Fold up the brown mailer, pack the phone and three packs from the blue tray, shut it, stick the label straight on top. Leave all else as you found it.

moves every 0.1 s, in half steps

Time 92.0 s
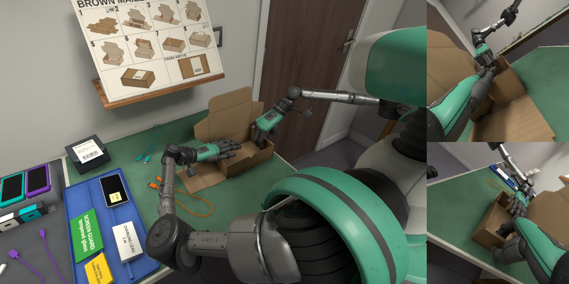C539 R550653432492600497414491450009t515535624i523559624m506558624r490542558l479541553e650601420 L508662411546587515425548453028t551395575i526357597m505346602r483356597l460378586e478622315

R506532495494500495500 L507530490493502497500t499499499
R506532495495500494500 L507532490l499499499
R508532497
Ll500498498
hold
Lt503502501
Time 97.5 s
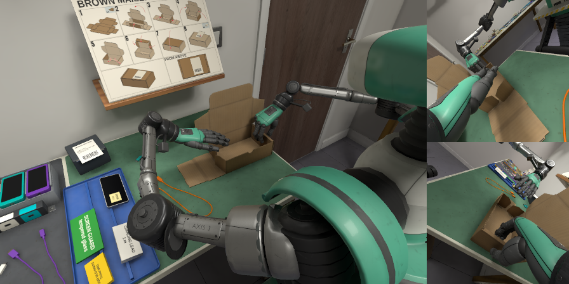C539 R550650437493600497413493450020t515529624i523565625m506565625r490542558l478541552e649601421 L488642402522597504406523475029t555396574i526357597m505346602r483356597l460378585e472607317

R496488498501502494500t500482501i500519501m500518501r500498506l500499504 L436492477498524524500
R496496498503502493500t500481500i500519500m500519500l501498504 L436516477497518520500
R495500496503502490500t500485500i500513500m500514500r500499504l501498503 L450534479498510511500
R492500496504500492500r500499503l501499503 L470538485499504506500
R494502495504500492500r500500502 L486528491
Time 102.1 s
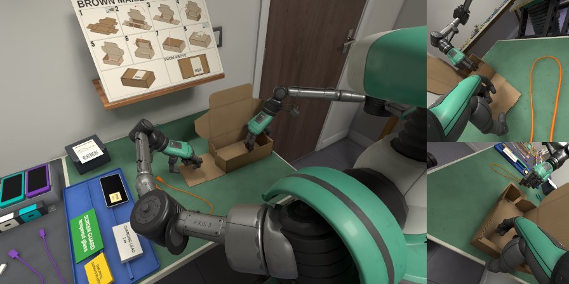C539 R546657435512599505413513453066t515506625i523587626m506587625r490540566l479539559e639599423 L476655397511599501402511486029t516484609i516424608m506456575r490460566l479461560e473608320

R497512500 L502516499t499502500i500501499l501500500e500498500
R497512500501500502500 L502514499t500499498
R497514500m500501500 L500512500t500495497i500504499m500500499r500499499l500500499
R499516498m500502500 L500512500t500501499i499499501m500500501r500499500l500500501
R500516500i500503500 L500508503t500500499i500500501m500500501l500500501
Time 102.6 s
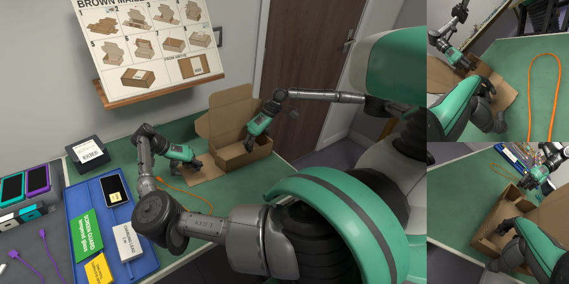C539 R545658434510599505413511453064t515506625i524585625m506586625r490540566l479539559e639600423 L476658397511599501402511486024t516481608i517428607m506456574r490460565l479461559e473608320

R500516500m500503500 Lt501500499i500497501r500500501l500500501
Ri500505500 L498502501
Rm500503501 Li500499500
Rt499501499i500506500m500503501
Ri500507500
hold
Ri500508500m500504501
Ri500509500 L497500502
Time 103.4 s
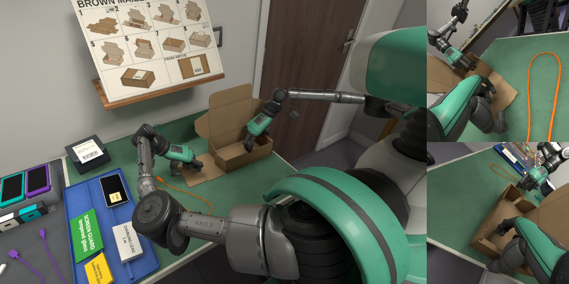C539 R545658434510599505412511453064t515507624i524584625m506587625r490540566l479539559e639600423 L476659397511599501402511486025t517481607i517425608m506456575r490460566l478461560e473608320

hold
Ri500510500
Rt500500501
Ri500510500
Rm500502501
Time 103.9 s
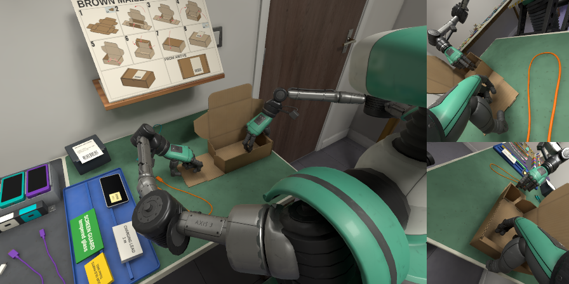C539 R545658434509599505412511453066t514506625i524587626m506589625r490540566l479539559e639600423 L476659397511599501402511486025t517481607i517425608m506456575r490460566l478461560e473608320

hold
hold
Ri500509499 L498510501
Rm500500501 L497518502
L494524502500498500500
Ri500503499m500499501 L494520502
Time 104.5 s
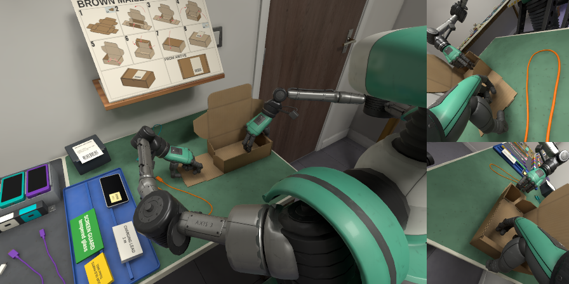C539 R545658434509599505412510453069t514507625i524592625m506589625r490540566l479539559e639600423 L475661397511599501402511486025t517481607i517425608m506456575r490460566l478461560e474609321

Ri500502499 L497514502
Ri500501499
Ri500499500m500499501 Lt499501500
Ri500497501
Ri500496501m500499502
Ri500495501 L502504503
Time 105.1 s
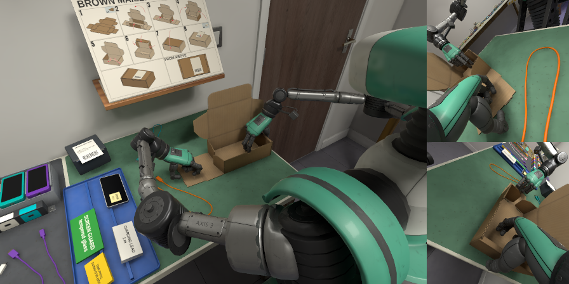C539 R544658434509599505412510453068t514507625i524592625m506588625r490540566l479539559e639600423 L475663397511599501402511485025t517481606i517425608m506456575r490460566l478461560e474609321

L505504506500502500500
Ri500495500 L507502510t499501501
Ri499495500 L508500511
Ri499495500 L507494510
Ri500497500 L506486508
